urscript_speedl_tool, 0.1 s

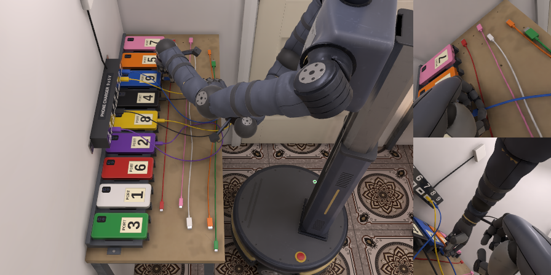R -20 1025 925, -46 50 73, -41 -85 33, 0, tips 18 36 106, 18 59 108, 6 43 74, -10 40 66, -21 39 59. L -129 1121 1055, 0 98 -21, 14 -21 -97, 0, tips 18 -41 107, 19 -53 108, 6 -45 63, -10 -43 56, -22 -42 51. Base. Camera 1144, 0 82 58, 100 0 0

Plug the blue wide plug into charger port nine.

speedl(in_tool([0.000, 0.000, 0.000, 0.00, 0.00, 0.00]), a=5) # right
rq_move(254) # right
set_thumb([0.000, 0.000, 0.000]) # right
set_index([0.000, 0.000, 0.000]) # right
set_middle([0.000, 0.000, 0.000]) # right
set_ring([0.000, 0.000, 0.000]) # right
set_little([0.000, 0.000, 0.000]) # right
speedl(in_tool([0.001, 0.004, 0.006, -0.09, 0.00, -0.04]), a=5) # left
rq_move(255) # left
set_thumb([0.000, 0.000, 0.000]) # left
set_index([0.000, 0.000, 0.000]) # left
set_middle([0.000, 0.000, 0.000]) # left
set_ring([0.000, 0.000, 0.000]) # left
set_little([0.000, 0.000, 0.000]) # left
set_base([0.000, 0.000, 0.00])
